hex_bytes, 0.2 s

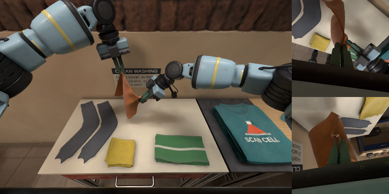R -20 388 385, -68 73 -4, 6 0 -100, 3. L -105 254 425, 16 99 -5, 95 -15 27, 4. Base. Head 0 44. Camera 1411, 0 69 72, 100 0 0

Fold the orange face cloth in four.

86F78173D81E8D3835FE58467F582A7817F5557F88800800800800800
